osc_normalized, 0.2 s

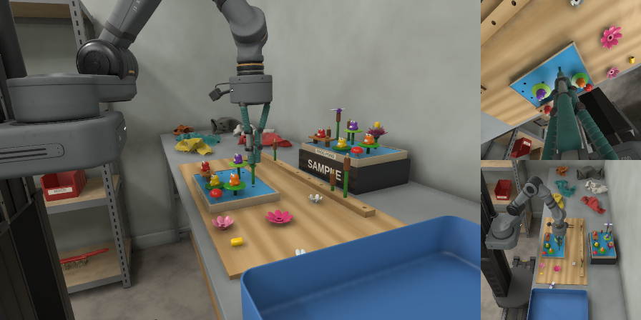R 452 12 105, -1 0 -100, 19 -98 0, 6. Base. Camera 220 -595 279, 30 92 -26, 95 -32 -5

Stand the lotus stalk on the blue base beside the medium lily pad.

[0.000, -0.007, -0.009, -0.006, -0.020, 0.000, 0.93, 0.000, 0.000, 0.000]
